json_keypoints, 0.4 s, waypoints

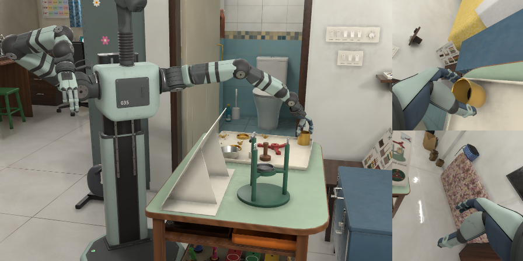R 442 -286 343, 1 1 -100, 100 -9 1, 74, tips 13 -4 105, 20 83 105, 5 83 105, -8 34 55. L 256 812 62, 0 -1 -100, 18 -98 1, 69, tips 12 2 104, 20 -80 105, 5 -80 105, -8 -34 55. Base. Camera 1882 -469 678, -88 38 -29, 40 92 0
{"right": {"points": [441.3, -287.0, 462.5, 395.5, -282.2, 342.1, 489.3, -290.3, 342.9], "thumb": [12.8, -3.8, 104.6], "index": [20.1, 82.8, 105.1], "middle": [5.3, 83.3, 104.9], "ring": [-8.5, 33.9, 55.3]}, "left": {"points": [255.1, 813.9, 181.6, 263.5, 768.4, 62.3, 247.8, 856.0, 61.0], "thumb": [12.3, 1.6, 104.4], "index": [19.9, -79.8, 105.3], "middle": [5.2, -80.2, 105.4], "ring": [-8.4, -33.6, 55.2]}, "base": [0.0, 0.0, 0.000]}

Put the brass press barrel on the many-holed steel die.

{"right": {"points": [441.2, -287.5, 462.5, 395.4, -282.5, 342.1, 489.2, -290.5, 342.9]}, "left": {"points": [255.4, 813.2, 180.6, 263.6, 770.1, 61.2, 248.7, 853.2, 60.1], "thumb": [12.3, -1.9, 104.5], "index": [19.9, -76.3, 105.3], "middle": [5.2, -77.2, 105.4], "ring": [-8.3, -33.6, 55.3]}, "base": [0.0, 0.1, 0.000]}
